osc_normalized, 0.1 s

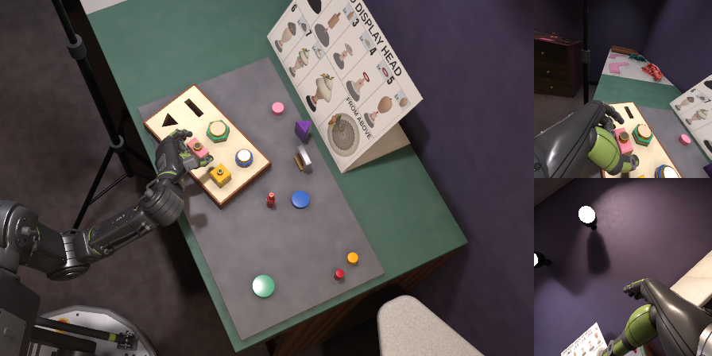R 403 -118 411, 19 98 -3, 95 -18 28, 96, tips 15 -12 123, 21 106 124, 4 106 125, -13 107 122, -28 104 102. L 330 527 110, 51 55 -66, 72 -69 -1, 40, tips 15 -9 125, 15 -84 126, 7 -44 68, -10 -40 59, -22 -40 54. Base. Camera 511 -65 1486, -1 36 -93, 99 12 3

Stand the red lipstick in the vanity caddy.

[0.000, 0.000, 0.000, 0.000, 0.000, 0.000, -1.00, 0.000, 0.000, 0.000, 0.000, 0.000, 0.000, 0.000, 0.000, 0.000, 0.000, 0.000, 0.000, 0.000, 0.000, 0.000, 0.050, -0.025, 0.026, -0.007, 0.020, -0.107, 0.19, 0.000, 0.000, 0.000, 0.000, 0.000, 0.000, 0.000, -0.002, 0.008, 0.000, 0.000, 0.000, -0.001, -0.002, 0.013, 0.000, 0.000, 0.000]
